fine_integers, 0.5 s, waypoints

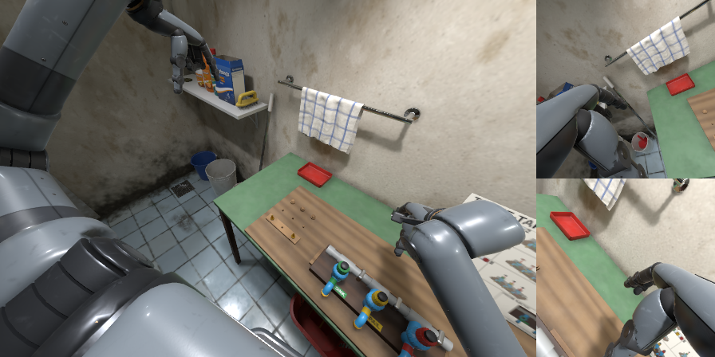R 510 -151 262, 1 0 -100, 100 1 1, 96, tips 17 -13 122, 29 106 123, 6 107 125, -13 40 67. L 461 426 568, 0 0 -100, -100 0 0, 71, tips 17 13 122, 29 -105 124, 6 -44 75, -13 -40 67. Base. Camera 122 39 701, 63 35 -70, 48 -88 0
50978,-15139,26197,22098,22271,96,9600,1686,-1300,12184,2907,10606,12346,560,10711,12457,-1310,4031,6703,46127,42597,56848,22206,-22201,-15,7085,1684,1298,12184,2896,-10496,12350,560,-4380,7506,-1310,-4024,6674,0,0,0

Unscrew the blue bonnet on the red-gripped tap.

50945,-15107,26214,22092,22264,90,9600,1682,-1267,12195,2905,10593,12350,560,10697,12462,-1295,3991,6734,46016,42654,56827,22214,-22205,1,7060,1688,1269,12194,2906,-10500,12348,560,-4347,7584,-1300,-4025,6663,-3,0,-2294
